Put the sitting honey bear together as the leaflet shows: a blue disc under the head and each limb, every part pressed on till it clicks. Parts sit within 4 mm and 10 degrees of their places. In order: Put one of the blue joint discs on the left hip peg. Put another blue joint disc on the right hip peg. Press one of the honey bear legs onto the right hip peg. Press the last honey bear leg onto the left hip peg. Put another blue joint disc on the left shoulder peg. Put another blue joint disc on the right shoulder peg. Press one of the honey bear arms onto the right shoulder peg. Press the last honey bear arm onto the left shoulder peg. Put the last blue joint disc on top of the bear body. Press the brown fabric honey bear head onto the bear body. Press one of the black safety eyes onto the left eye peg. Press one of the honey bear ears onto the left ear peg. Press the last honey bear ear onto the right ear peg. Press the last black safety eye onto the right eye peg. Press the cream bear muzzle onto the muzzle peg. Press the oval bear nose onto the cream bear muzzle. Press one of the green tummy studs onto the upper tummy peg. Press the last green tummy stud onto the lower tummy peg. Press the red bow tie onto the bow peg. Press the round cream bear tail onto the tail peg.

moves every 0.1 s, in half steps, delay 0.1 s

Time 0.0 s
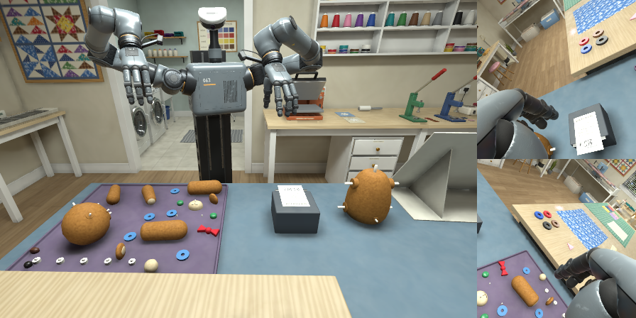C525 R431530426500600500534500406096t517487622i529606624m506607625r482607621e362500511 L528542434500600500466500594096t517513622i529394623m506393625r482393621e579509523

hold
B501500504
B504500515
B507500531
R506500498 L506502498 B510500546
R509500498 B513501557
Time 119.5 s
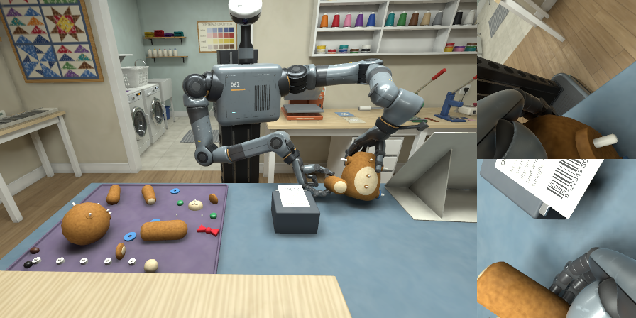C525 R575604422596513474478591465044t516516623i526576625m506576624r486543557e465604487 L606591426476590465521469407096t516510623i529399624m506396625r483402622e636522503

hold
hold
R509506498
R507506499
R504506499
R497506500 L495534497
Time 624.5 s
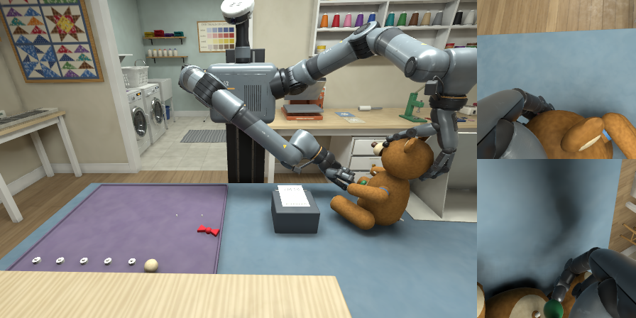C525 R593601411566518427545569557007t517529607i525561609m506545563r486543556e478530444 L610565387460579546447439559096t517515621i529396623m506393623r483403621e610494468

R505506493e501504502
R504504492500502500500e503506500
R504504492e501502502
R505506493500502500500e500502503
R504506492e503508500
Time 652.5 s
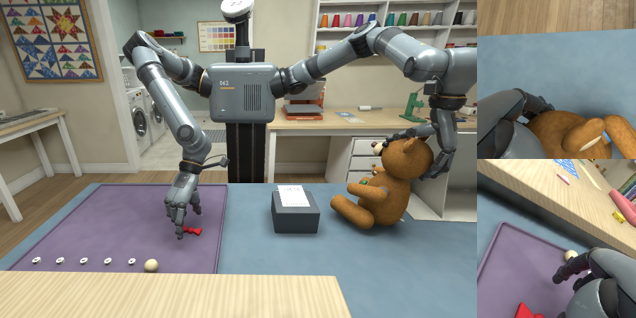C525 R463608380500600499455500410059t517495623i528596625m506544575r487540567e428500447 L610565387460580546447439559096t517515621i529396623m506394623r483403621e610494468

R506480498502562499500t500499501i500495501m500500499
R503484497501564502500t500492499i500498500m500501500
R504488499501564502500t500497498i500499500m500501500
R504490499501562502500m500500501
R506492498500562500500t500503500
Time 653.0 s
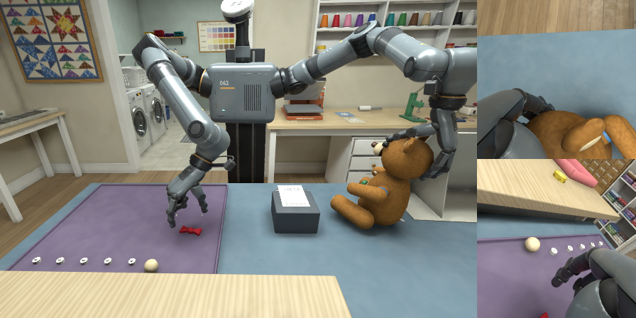C525 R464603380500600500413500451055t517497624i528591625m506544575r487540567e435502444 L610565387460580546447439559096t517515621i529396623m506393623r483403621e610494468

R504496499500562500500t500504500e534526487
R504500499503562500500t500505501i500494501m500500499r500500499
R504504499503558500500t500512501i499487500m500499497r500500497
R503510497500546500500t500499500i500501500m500500499r500500501
R502514496500532500500t500504500i500498500m500500499r500501500
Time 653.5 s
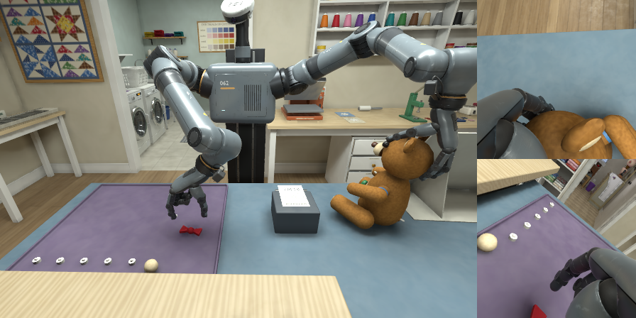C525 R464602381500600500400500507041t517506625i527583626m506544574r487540565e443510440 L610565387460580546447439559096t517515621i529396623m506394623r483403621e610494468

R503510497500516500500t500496499i501508500m500500501r500500502
R503506497m500500501 L504518502
R503502497501500502500
hold
Rt500499500
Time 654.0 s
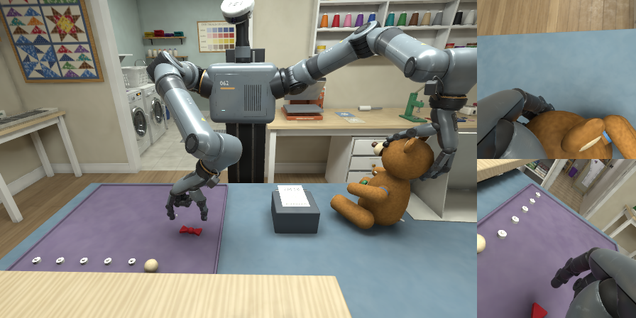C525 R465603381500600500402500518048t517502624i528591625m506544575r487540567e445514439 L610565387460580546447439559096t517515621i529396623m506394623r483403621e610494468

R502504496500500500500
R503520500500506500500
R503536503500510500500
R503544503
R503544500500502500500
R503534497
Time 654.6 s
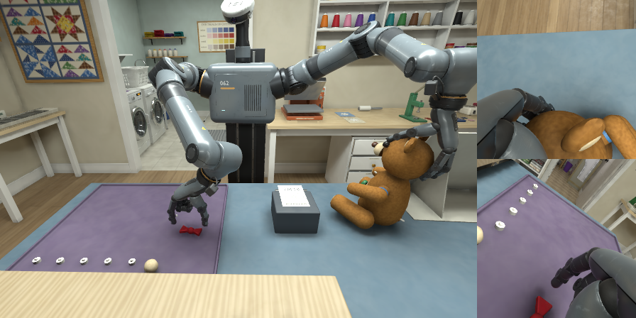C525 R465610382500600500402500522049t517501624i528591625m506544575r487540567e446519439 L610565387460580546447439559096t517515621i529396623m506394623r483403621e610494468

R503522497
hold
R502504499
hold
hold
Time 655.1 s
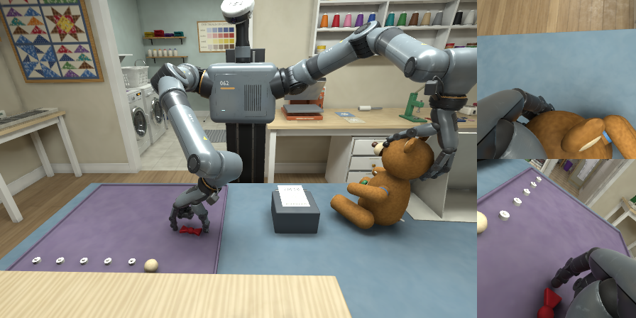C525 R465615382500600500403500522049t517501624i528591625m506544575r487540567e447522438 L610565387460580546447439559096t517515621i529396623m506394623r483403621e610494468

R502502496
R502504496i500500499
hold
hold
hold
hold
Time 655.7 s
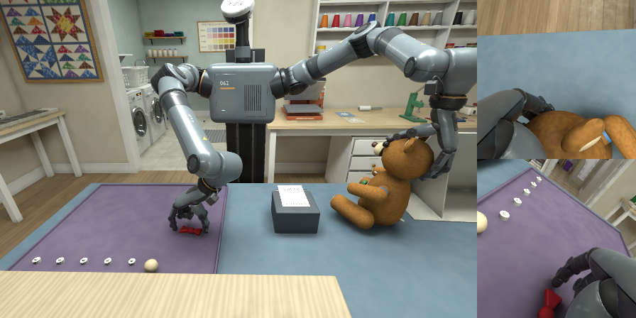C525 R465615382500600500403500522049t517501624i528591624m506544575r487540567e447522438 L610565387460580546447439559096t517515621i529396623m506394623r483403621e610494468

Rt500504500i499493501
hold
R503504497
Rt500503500
Rt500503500
R503504497t500503500i500501500
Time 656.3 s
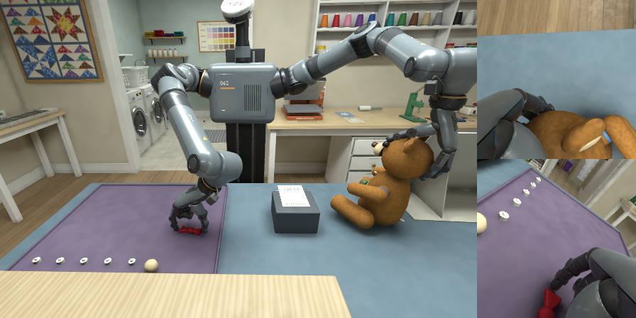C525 R464615382500600500403500523043t517505624i527587625m506544575r487540567e447522438 L610565387460580546447439559096t517515621i529396623m506394623r483403621e610494468

Rt500503500
Rt500503500
Ri500501500
hold
Rt500507500i499492500r500500499
Rt501527496i498472496m500500497r500500497
